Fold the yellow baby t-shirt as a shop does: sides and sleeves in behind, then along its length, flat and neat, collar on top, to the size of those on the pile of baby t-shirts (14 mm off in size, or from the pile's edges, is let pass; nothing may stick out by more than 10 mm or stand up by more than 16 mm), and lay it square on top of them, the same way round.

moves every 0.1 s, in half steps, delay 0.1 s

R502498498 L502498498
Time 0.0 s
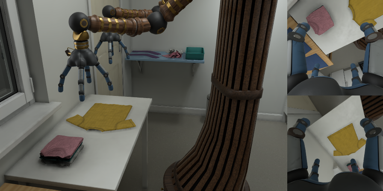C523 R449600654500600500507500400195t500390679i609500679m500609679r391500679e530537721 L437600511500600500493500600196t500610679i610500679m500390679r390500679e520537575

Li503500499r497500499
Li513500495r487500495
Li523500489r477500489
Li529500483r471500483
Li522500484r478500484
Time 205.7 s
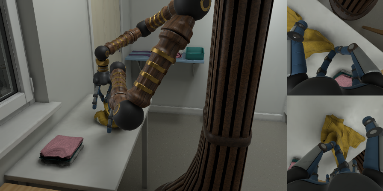C523 R443649594500600500593500463000t500490682i615500677m500507683r384500677e503557677 L470660548500600500592500461000t500511674i616500677m502492672r384500677e489602446

R463464457500486500500 L508492501500498500500
R467472456500484502500 L508492501500496500500
R471482456500484502500 L508494501500496500500
R475492455500486500500 L508498499
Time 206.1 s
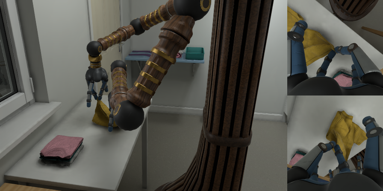C523 R435642585500600500596500473000t500490682i615500677m500507683r384500677e493553670 L471659549500600500593500463000t500511674i616500677m502492672r384500677e490602447

R477500455500486500500 L508502499500496500500
R479504453500486502500 L510506497
R480506450500486502500 L511508494500496500500
R482508450498486500500 L509510495500496500500
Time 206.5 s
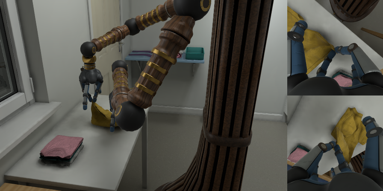C523 R429641575500600500599500484000t500490682i615500677m500507683r384500677e485552661 L473659548500600500594500466000t500511674i616500677m502492672r384500677e491603447

R484510450498486500500 L507512495500496500500
R488512451500486502500 L507512495500496500500
R490512451500486502500e471498456 L509510495500496500500
R495512452500486502500 L509510493500496500500
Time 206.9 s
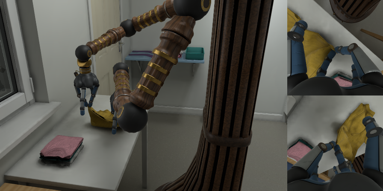C523 R425644564500600500600500495000t500490682i615500677m500507683r384500677e479553651 L474662547500600500595500468000t500511674i616500677m502492672r384500677e493604446

R497512456500488502500 L509510493500496500500
R500514460498488500500 L509508495500496500500
R500516464498488500500 L507508495500496500500
R500518464500488500500 L505508495500496500500
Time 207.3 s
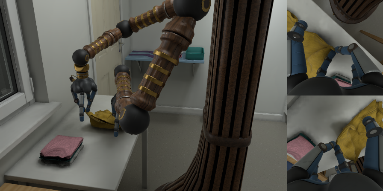C523 R424647554500600500600500505000t500490682i615500677m500507683r384500677e474554643 L476664546501600500596499471000t500511674i616500677m502492672r384500677e495604445

R499518464500490502500 L507508493500496500500
R501520465500490502500 L507508493
R501520469500490500500 L507508493500498500500
R502520471498490500500 L507508493500496500500
